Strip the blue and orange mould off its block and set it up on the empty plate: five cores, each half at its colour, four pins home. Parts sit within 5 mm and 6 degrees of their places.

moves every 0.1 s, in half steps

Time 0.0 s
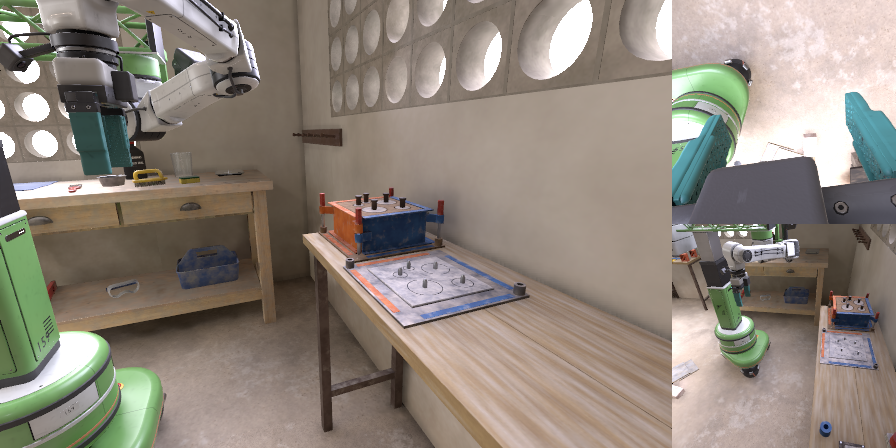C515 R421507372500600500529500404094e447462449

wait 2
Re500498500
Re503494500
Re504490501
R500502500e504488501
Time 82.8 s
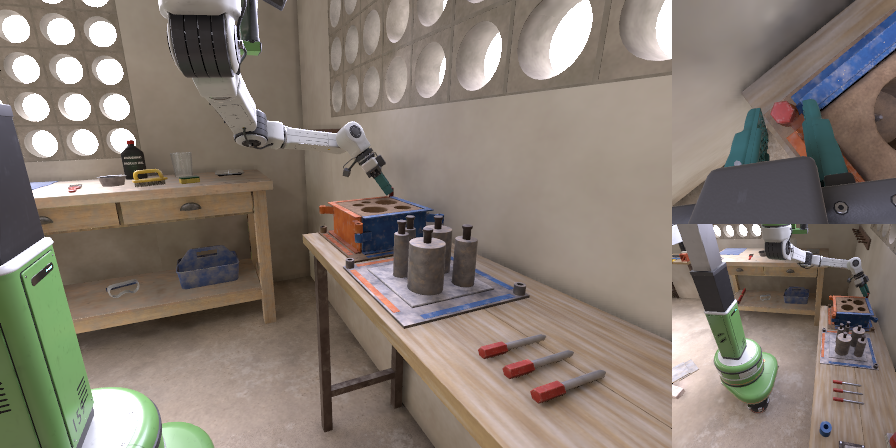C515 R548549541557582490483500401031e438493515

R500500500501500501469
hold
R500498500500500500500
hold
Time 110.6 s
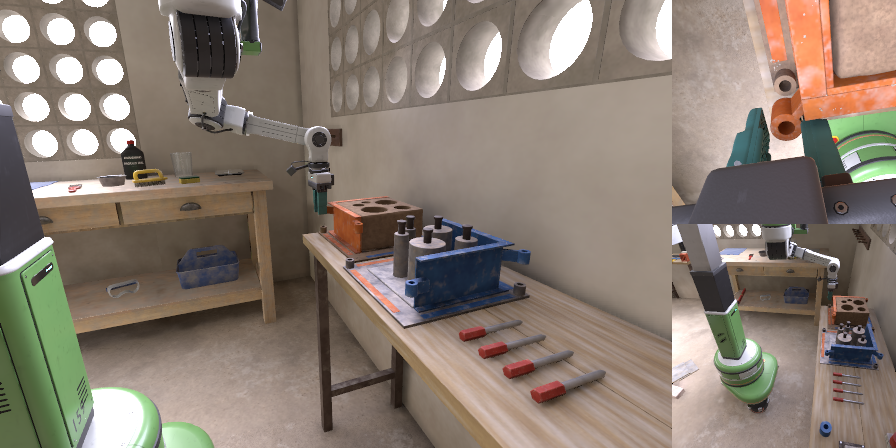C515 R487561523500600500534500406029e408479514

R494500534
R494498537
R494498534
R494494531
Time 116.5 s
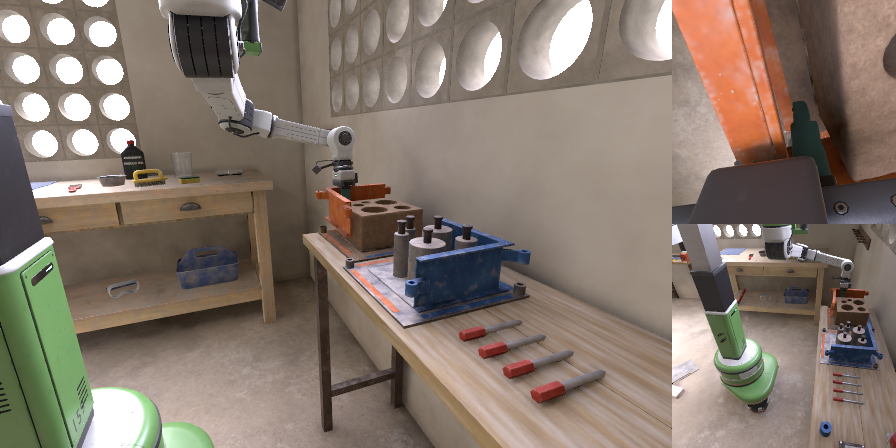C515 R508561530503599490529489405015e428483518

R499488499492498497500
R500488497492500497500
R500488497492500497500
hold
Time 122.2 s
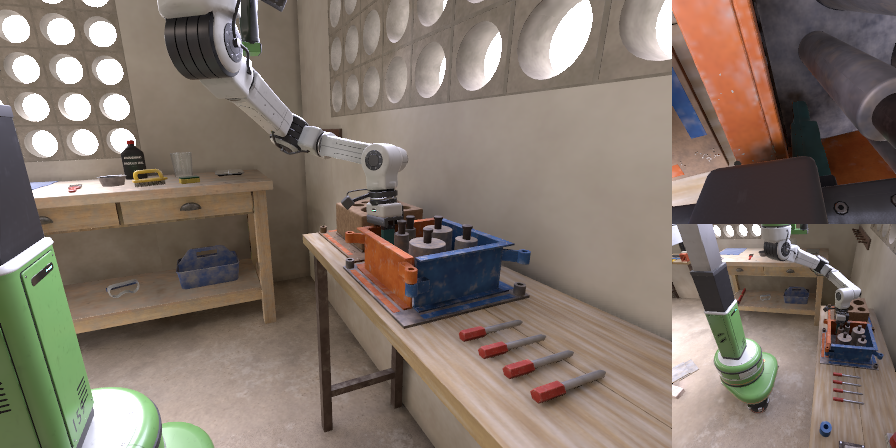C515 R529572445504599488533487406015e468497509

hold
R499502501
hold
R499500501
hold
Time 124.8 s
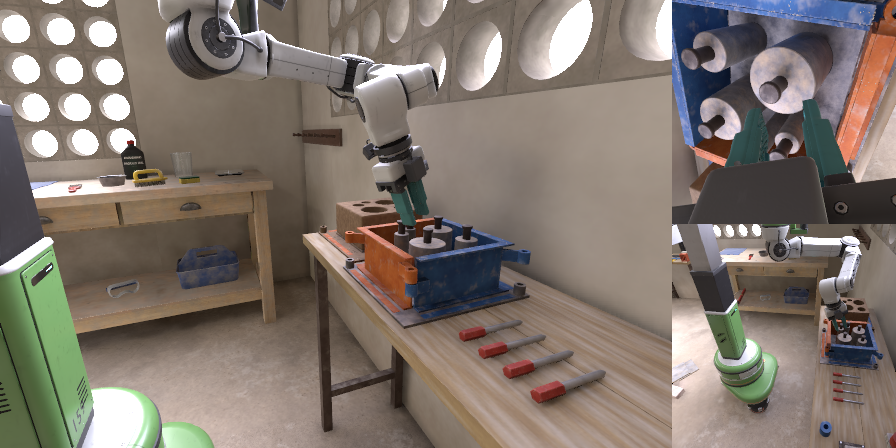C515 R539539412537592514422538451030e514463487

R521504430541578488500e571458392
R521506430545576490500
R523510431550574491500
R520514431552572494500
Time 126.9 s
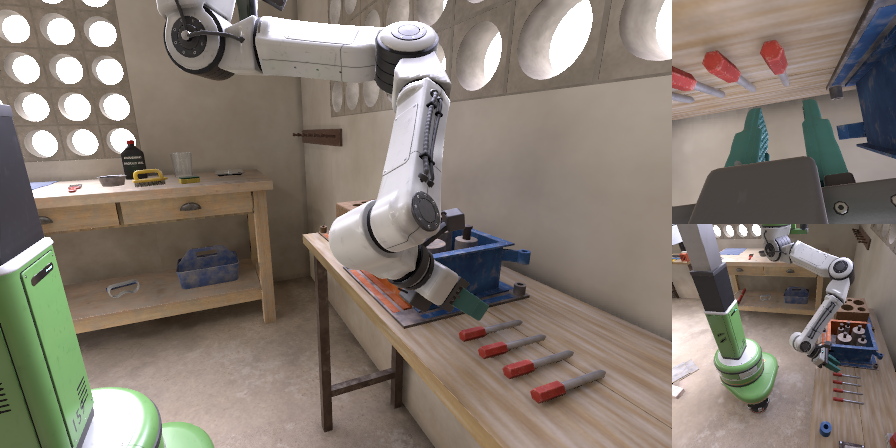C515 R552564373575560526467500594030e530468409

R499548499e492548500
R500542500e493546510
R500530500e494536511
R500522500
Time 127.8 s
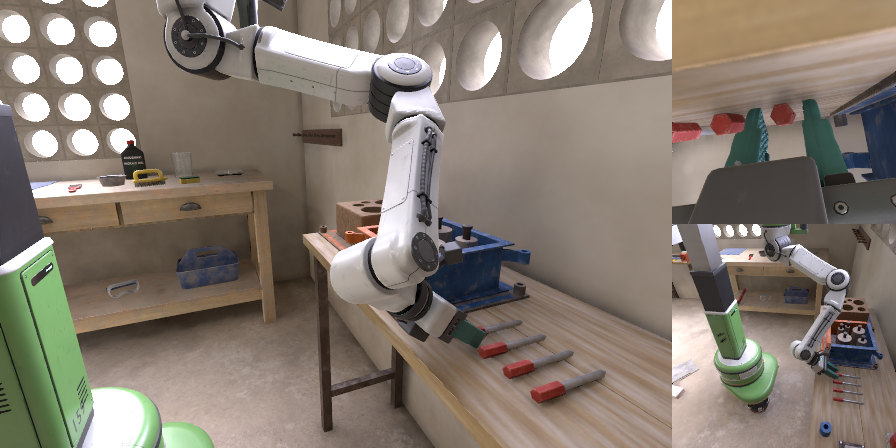C515 R552576372575560527466500594030e528480409

hold
R500500500500500500469
hold
hold
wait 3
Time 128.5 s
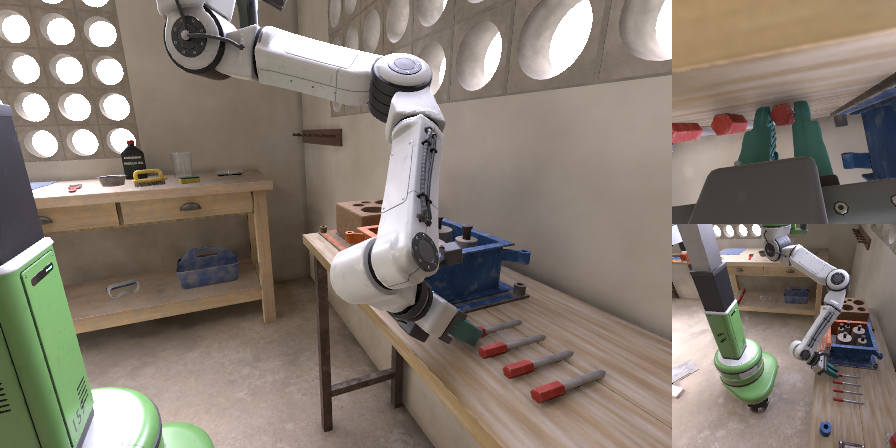C515 R552576372575560527466500594017e528480409

hold
hold
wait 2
R499480501
R500456503
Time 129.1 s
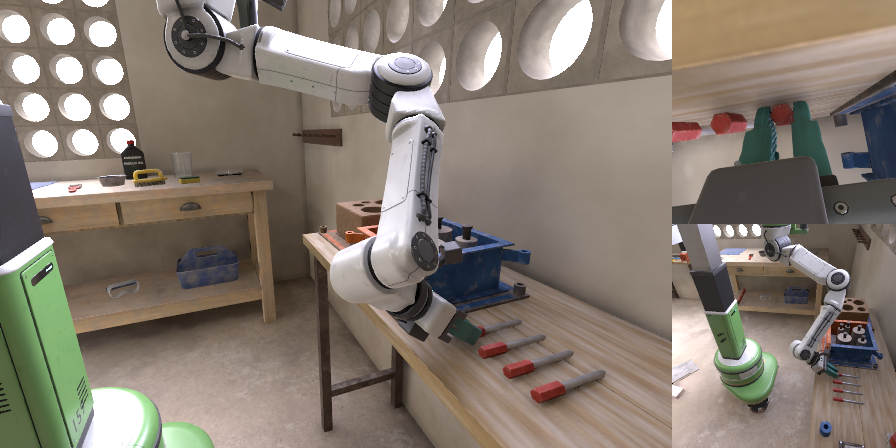C515 R552576372575560527466500594017e528479410

R503426506494496500500
R503404511486490497500
R504390527469480494500e523420570
R506386544452470491500e517426598
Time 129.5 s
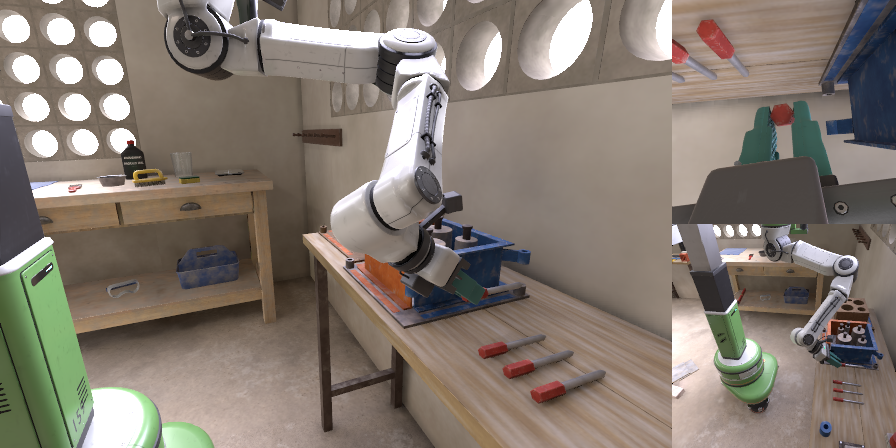C515 R552557375574562525460512591017e532466419

R510392560438458490500e509436630
R511404572429450490500e494456650
R514416584425446492500e479470665
R515424591424446493500e460480672
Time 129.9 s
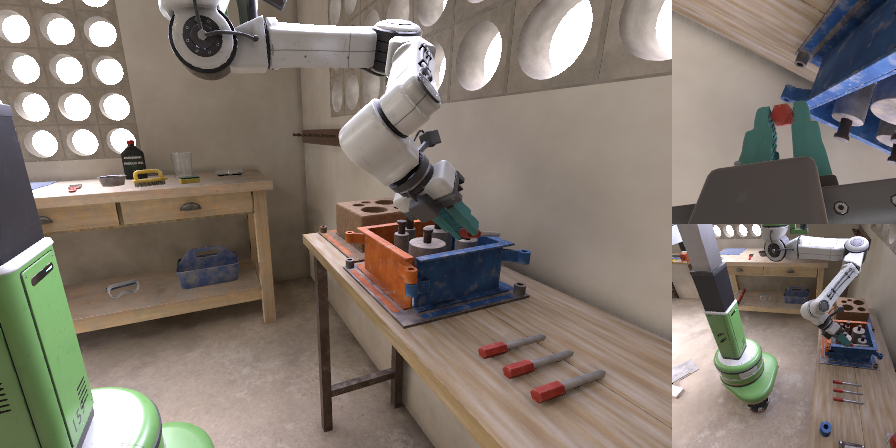C515 R555536390571568517436553555017e531455450

R517430595425444494500e439496676
R516436601428442497500e420508671
R516444606428440500500e399518664
R516450609429440501500e384528645
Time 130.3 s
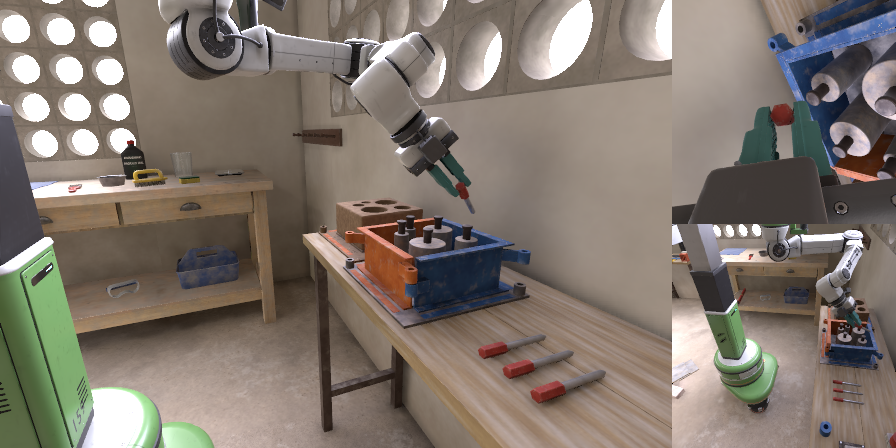C515 R558522411567574508427567491017e515456486

R518456611431438503500e376538628
R518458611432438507500e374544605
R518462613433436509500e377552583
R518468616435436510500e383552563
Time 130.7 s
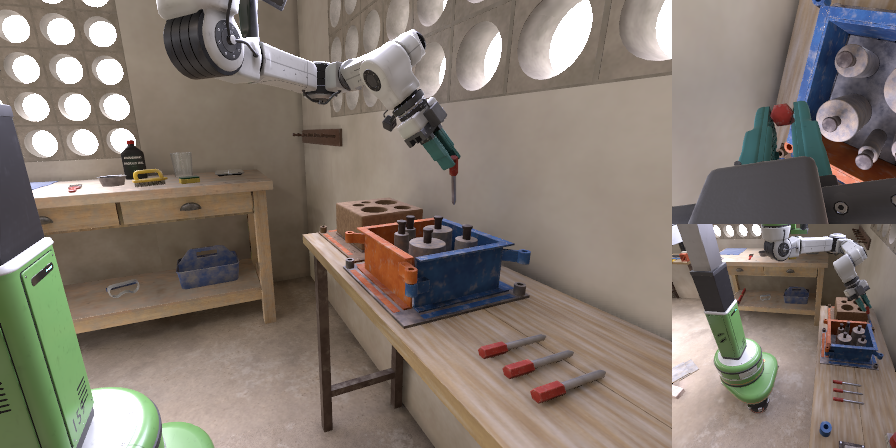C515 R562513434562579499443543430017e488465509

R519480618439440512500e394550546
R518494616446444510500
R515524602460458511500
R513548579474472508500
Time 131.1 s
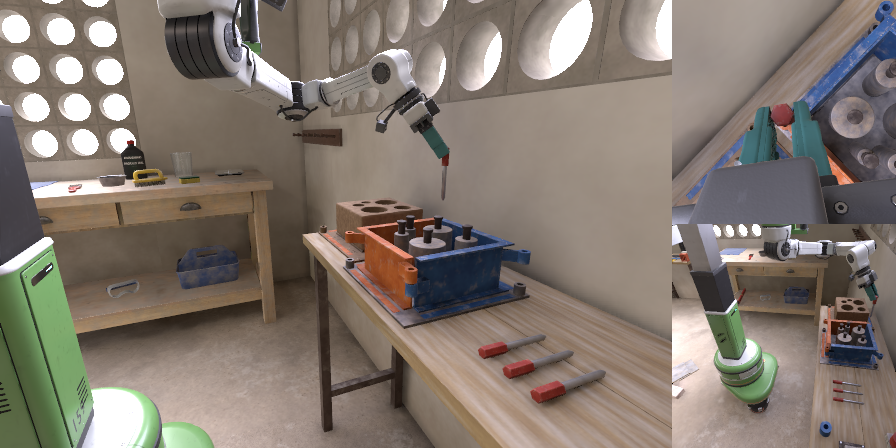C515 R565513458557582490475506403017e469476516

R508554545487486504500
R501544518496494501500
R500524503
R500508500
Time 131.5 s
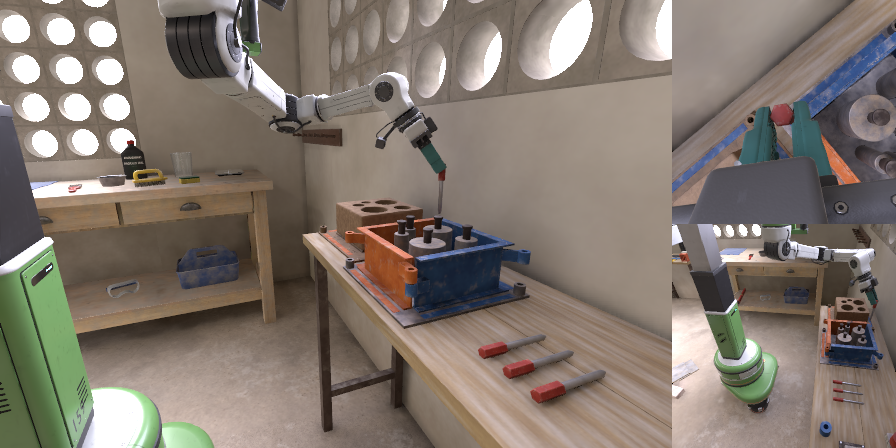C515 R566522464556582489482500402017e464483515

hold
hold
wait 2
R499512499501500499500e497500500
R500524497
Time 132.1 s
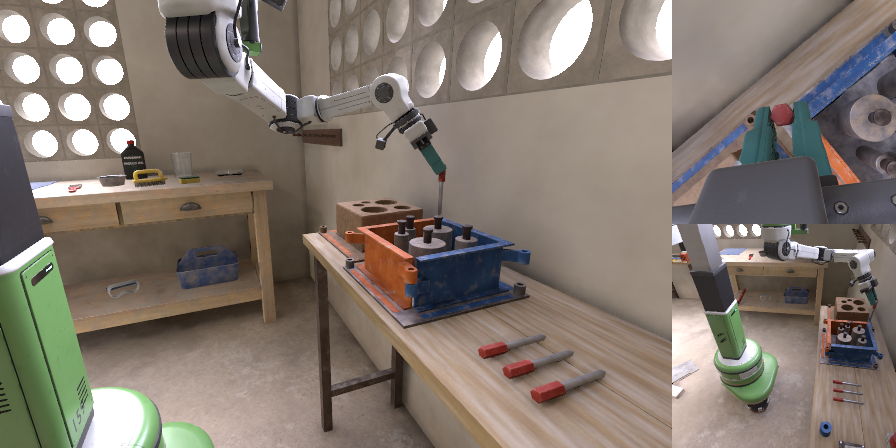C515 R566523464556582490481501402017e464483515

R500530497
R499528499
R499524501
R500518500
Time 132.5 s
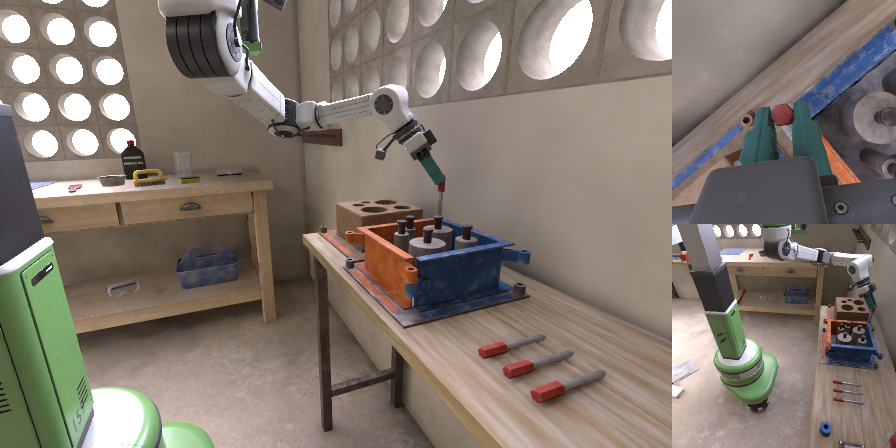C515 R566529464556582490481501402017e463487514

R500510500
hold
hold
hold
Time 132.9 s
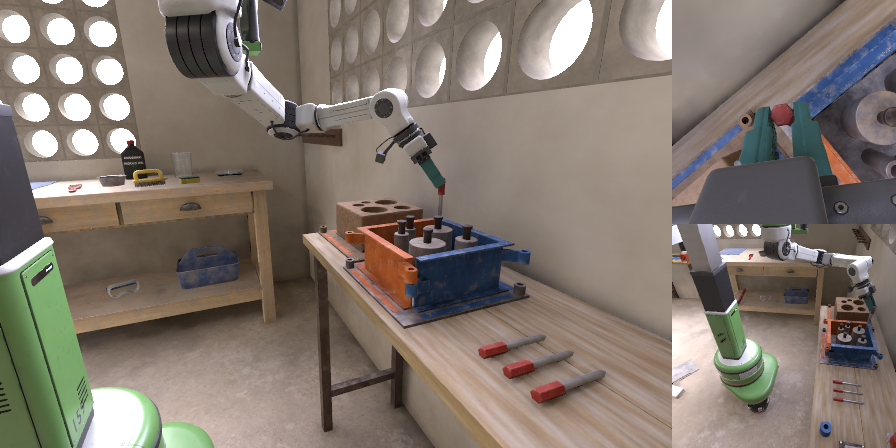C515 R566531464556582490481501402017e463488514

R500516500
R500536500
R500552500
R499556501e492526491
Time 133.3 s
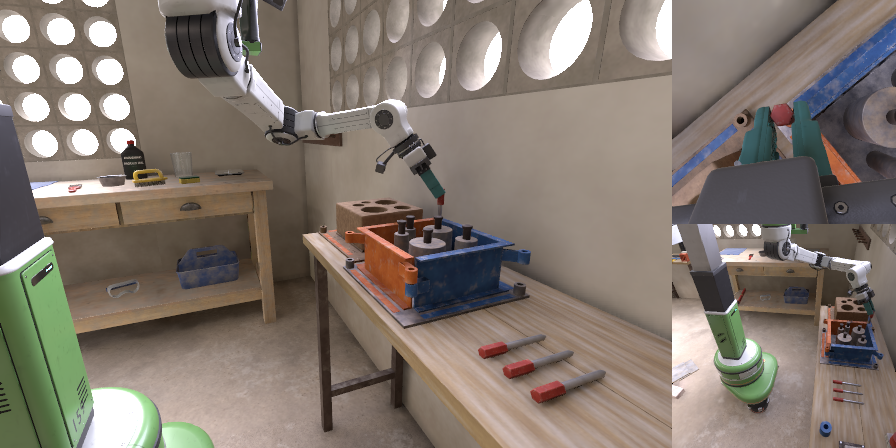C515 R566537464556582490481501402017e462492513

R499554499e495522491
R499542499
R500534500
R500528500
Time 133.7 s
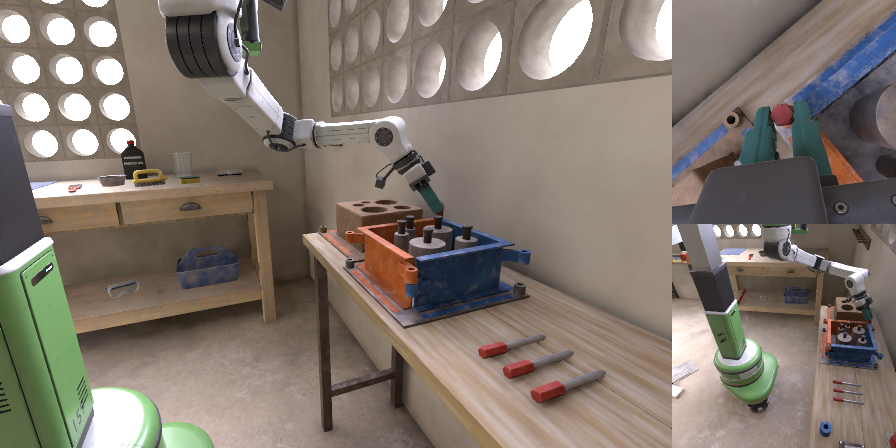C515 R566548464556582490481501402017e461496511

R499516499
hold
hold
R500502500501500501514
hold
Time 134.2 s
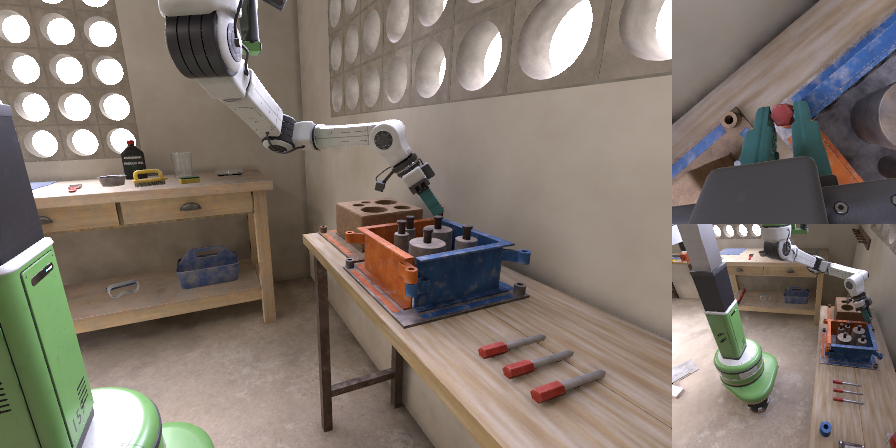C515 R566549464557582490481501402017e461497510

hold
hold
hold
hold
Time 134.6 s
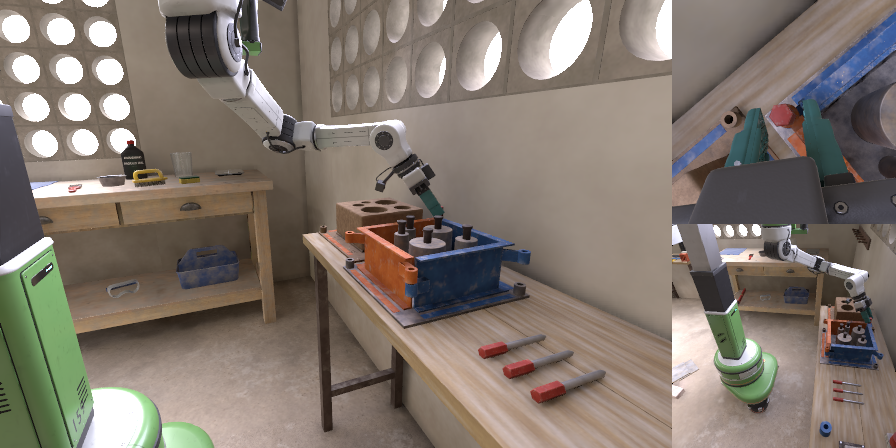C515 R566549464556582490481501402031e461497510

hold
hold
R500478500
R499456496
R496438479504504499500
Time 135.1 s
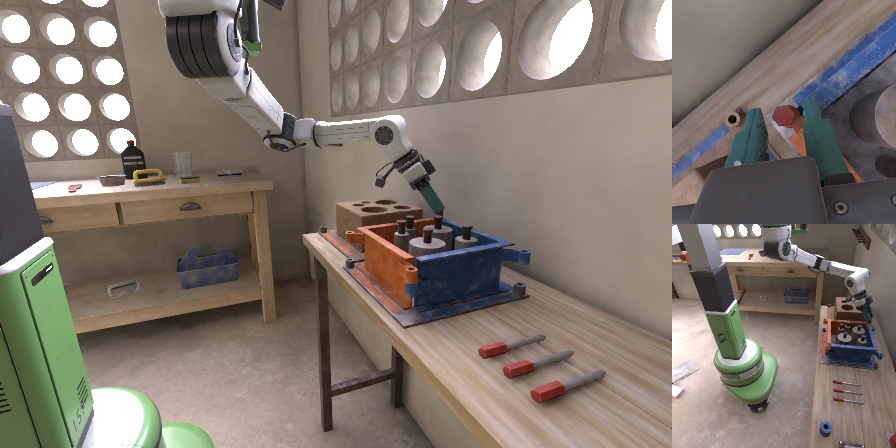C515 R566545464556582491482501402031e461495511

R495436452511512497500e530462510
R492450419526528492500e554458501
R489474394543544489500e577454493
R488492387553556488500
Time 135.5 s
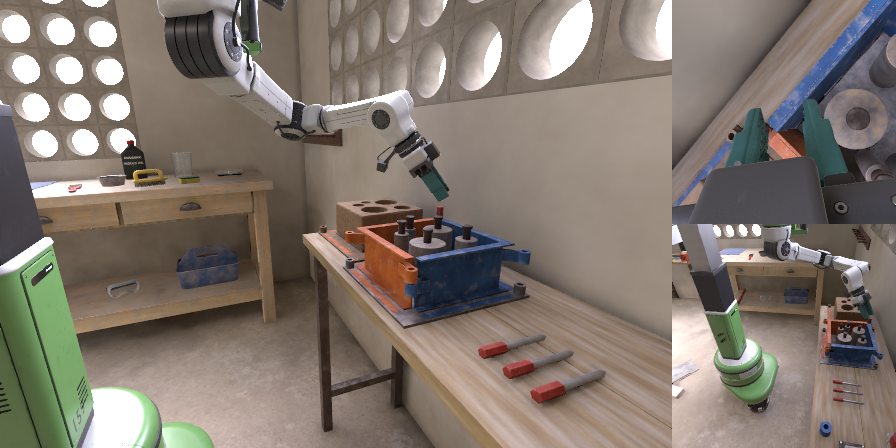C515 R565535448559581494464520409031e472487511

R489502391561562488500
R489510397565562490500
R489512397567562491500
R489514397567560494500
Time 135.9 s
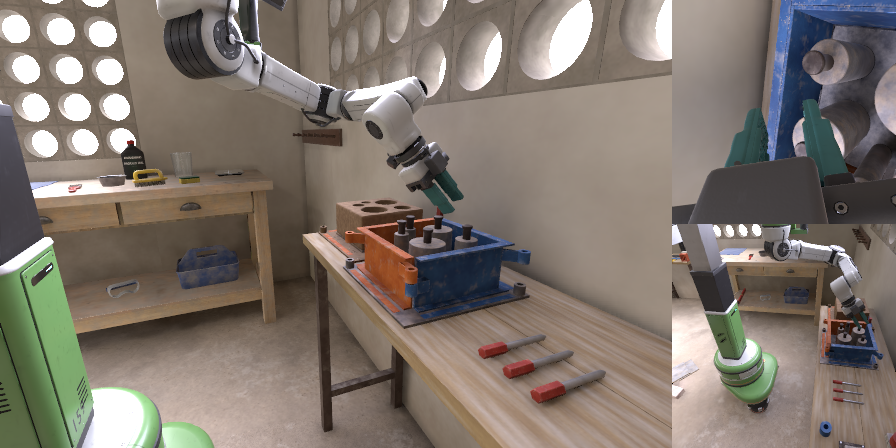C515 R562537426564577503434557452031e496477501

R488514395568560496500e625452391
R488514395568558498500e618452372
R489512397569556500500e606456356
R489514397571556501500e589464342
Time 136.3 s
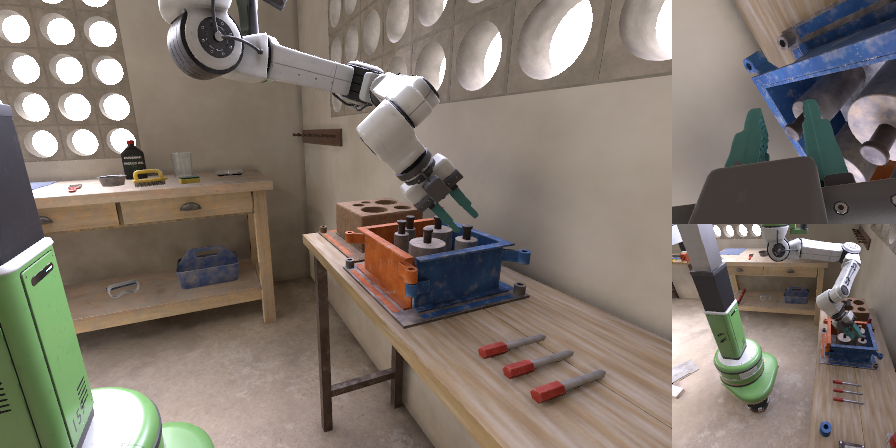C515 R560539407568572510427568507031e521468475

R488518395572556503500e572468333
R488522395572554506500
R488526398572550508500
R488534398572548508500
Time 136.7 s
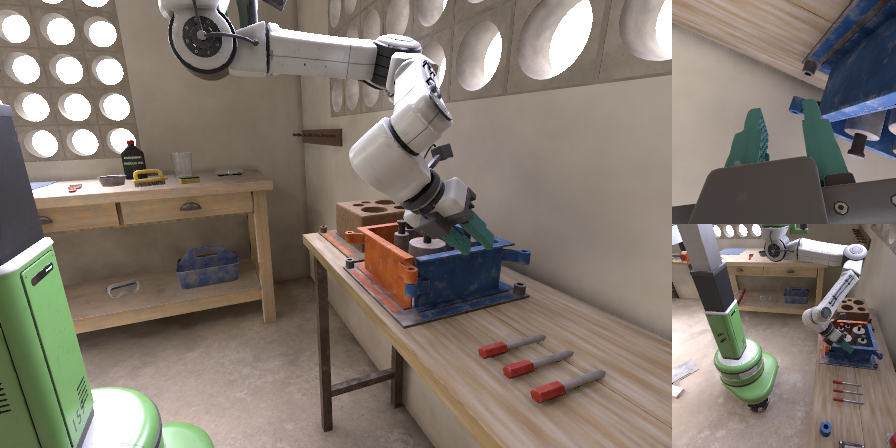C515 R558544382573565520444541572031e532463440

R486546399568546510500
R488562412554536509500
R491570431538524508500e478544393
R495562460521514505500e480542433
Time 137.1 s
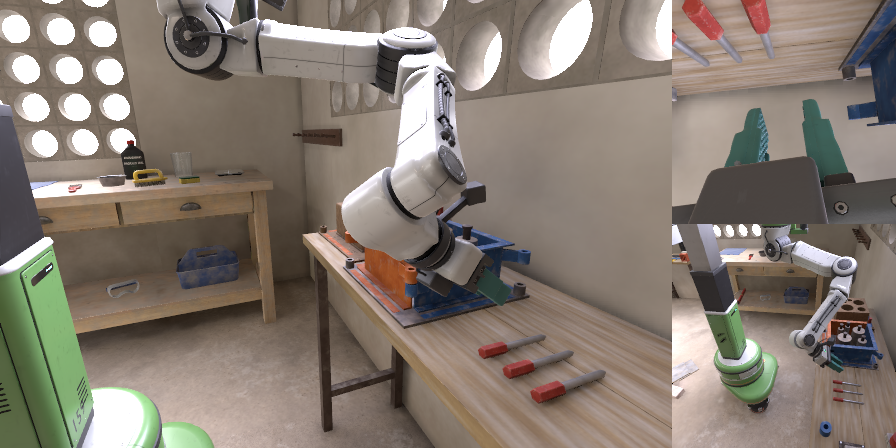C515 R556557364575561527464503593031e530469411

R497544483e488530470
R499522496500502500500
hold
R500498500
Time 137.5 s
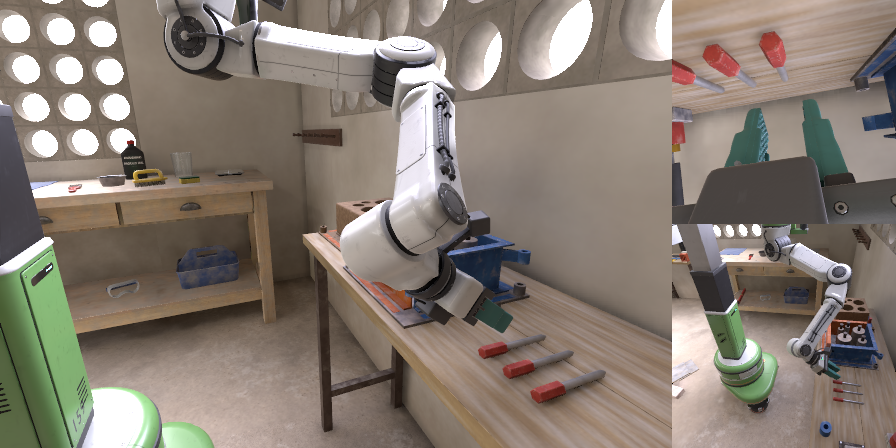C515 R556563362575560527467500594031e529473407

hold
R500500500
R500506500
R500518500
R500532500
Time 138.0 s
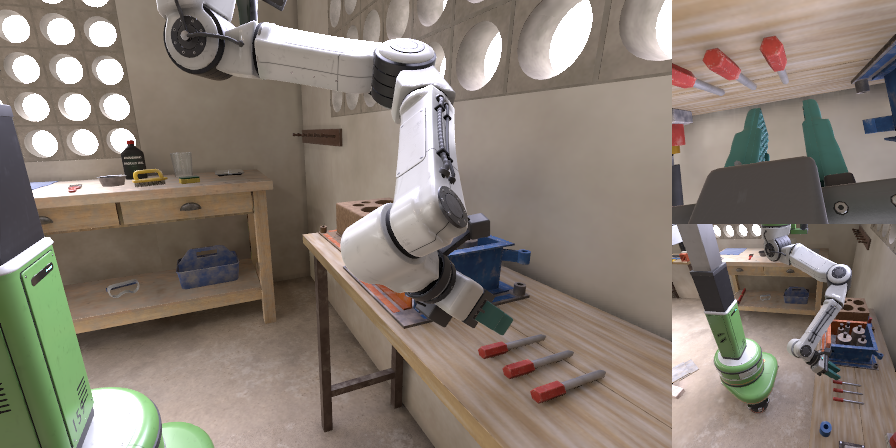C515 R556564362575560527467500594031e528474407

R500546500
R500548500
R499538501
R500526500
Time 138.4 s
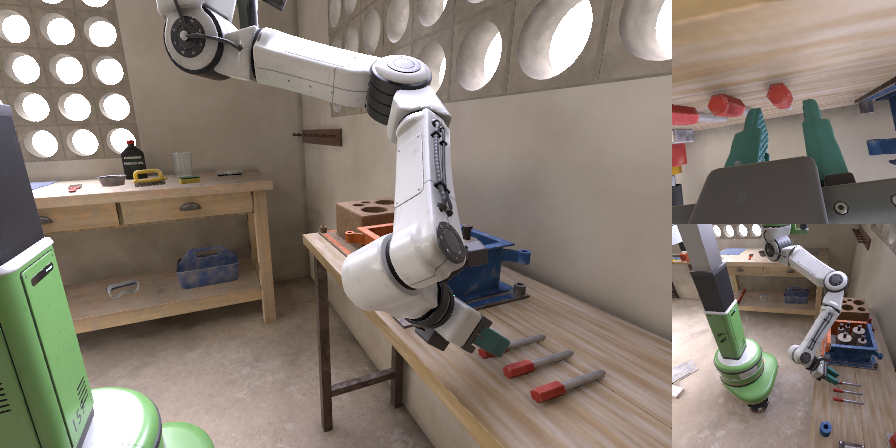C515 R556573362575560527467500594031e526481405

R500520500
R499512499
hold
R500500500
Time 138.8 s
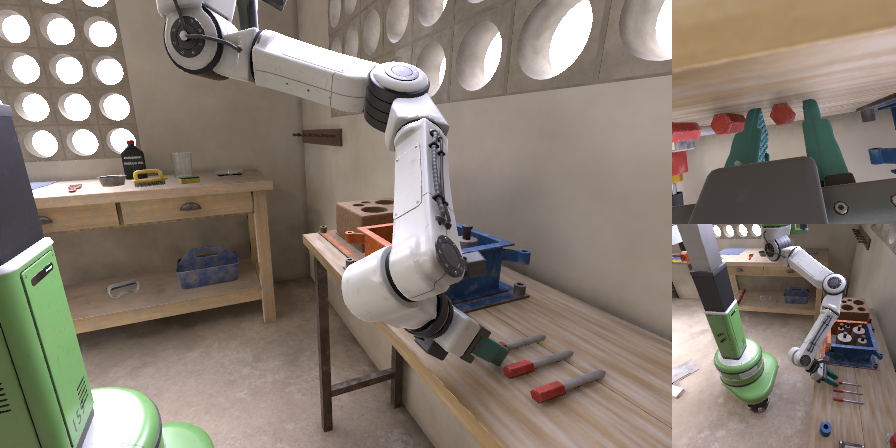C515 R556576362575560526467500594031e525483405

hold
hold
R500500500500500500469
hold
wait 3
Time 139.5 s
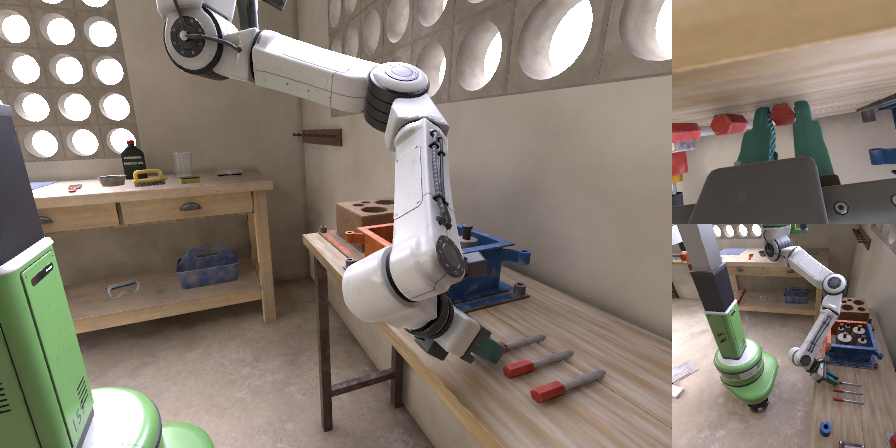C515 R556576362575560526467500594017e525483405

hold
hold
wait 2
Re498516513
Re498526527
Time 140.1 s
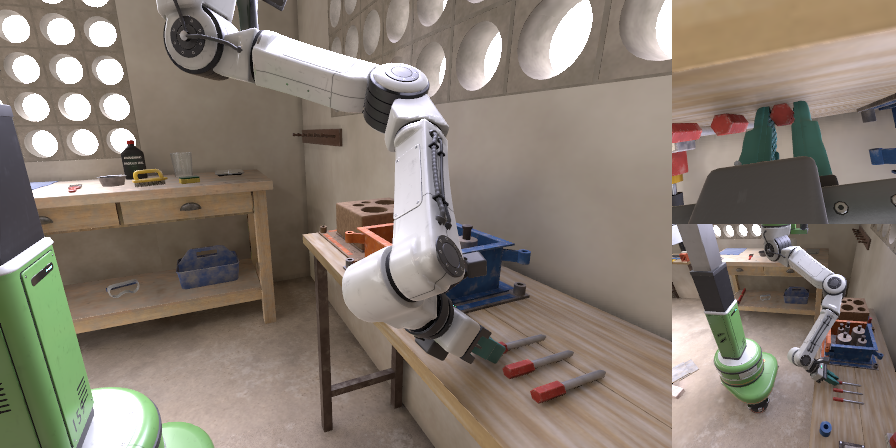C515 R556576362575560526467500594017e525485406

R499490501e501518527
R500472500
R501444501499500499500
R501416507494498500500
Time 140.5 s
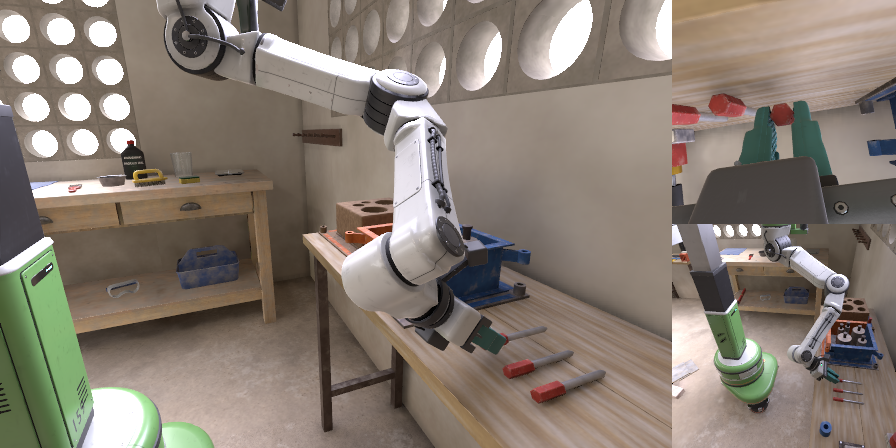C515 R556571362575560526467500594017e527484411

R501396518487496501500
R504386535474492502500
R506390552462486504500e523424619
R507398571450480506500
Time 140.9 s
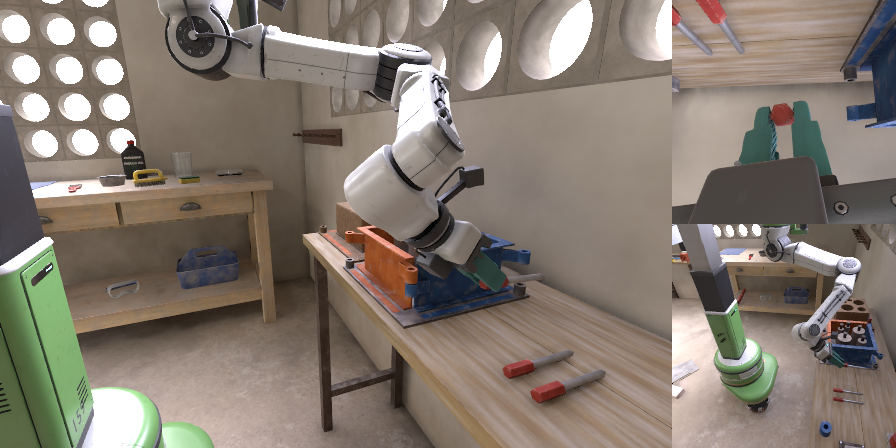C515 R556548369573566519462516591017e532469428

R508410584443478510500
R509422596440476513500
R508432603440474516500
R508442609443472519500
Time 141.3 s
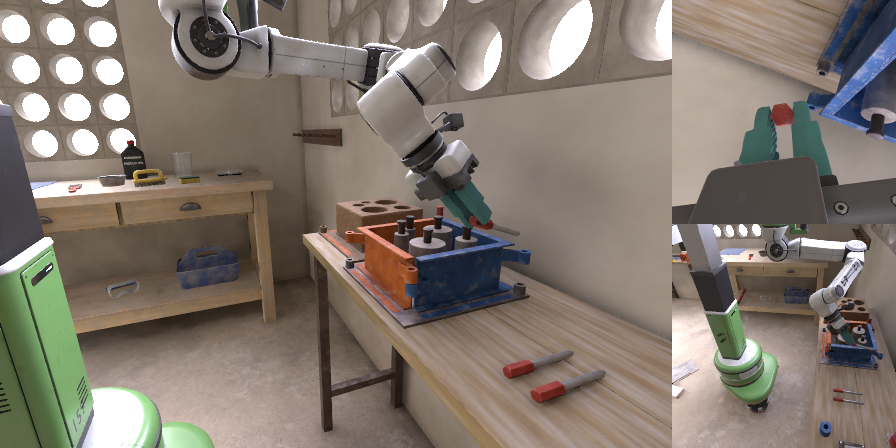C515 R558533385566575503447543573017e525462467

R502448612444470520500e394498672
R488452612446468524500e377502658
R465452608449468527500
R444452601450468529500
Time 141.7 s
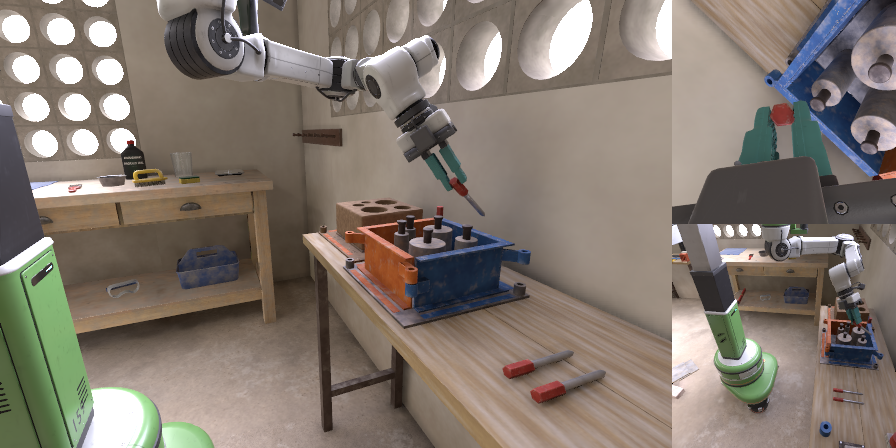C515 R555520411552583482423555533017e500462501

R423452590453468532500
R409454582454468536500
R398458573457468539500e346524559
R393464570458468540500e344522542
